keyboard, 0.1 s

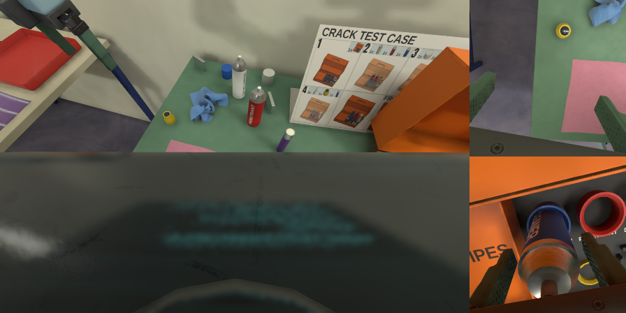R 671 393 94, 1 100 2, 96 -1 -28, 72. L -319 220 339, 4 100 7, 91 0 -42, 110. Base. Head 0 66. Camera 520, 0 91 41, 100 0 0

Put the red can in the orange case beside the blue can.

R> r17 s1 z3
